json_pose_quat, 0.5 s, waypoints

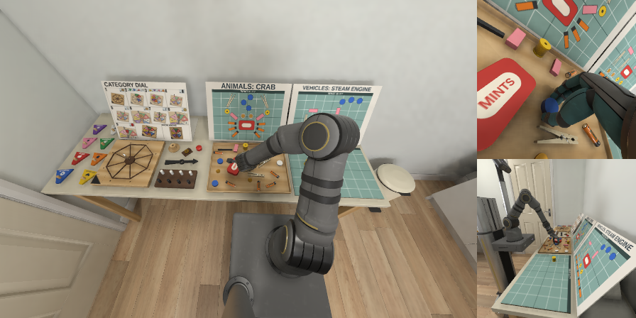R 428 112 18, 0 0 -100, 88 -48 0, 26, tips 13 19 105, 18 58 105, 4 57 105. Base. Camera 10 162 700, 56 2 -83, 4 -100 0
{"arm": {"position": [0.428, 0.112, 0.018], "rotation": [0.001, -0.859, -0.511, 0.002], "gripper": 0.026, "thumb": [0.013, 0.019, 0.105], "index": [0.018, 0.058, 0.105], "middle": [0.004, 0.057, 0.105]}, "base": [0.000, 0.000, 0.000]}

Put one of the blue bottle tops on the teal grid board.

{"arm": {"position": [0.432, 0.096, 0.048], "rotation": [0.001, -0.862, -0.507, 0.003], "gripper": 0.009, "thumb": [0.014, 0.029, 0.103], "index": [0.018, 0.051, 0.103], "middle": [0.004, 0.054, 0.105]}}
